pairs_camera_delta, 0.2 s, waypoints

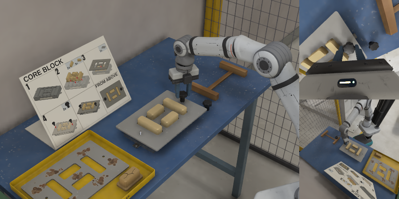R 135 -24 1768, 1 80 60, 94 -21 26, 37. Base. Camera 1124, -1 -80 -59

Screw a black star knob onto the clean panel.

position x=+0 y=+2 z=+2 rotation rx=+0.1 ry=+14.7 rz=+10.9 grip=-10 | base forward=+0 left=+0 turn_left=+0.0
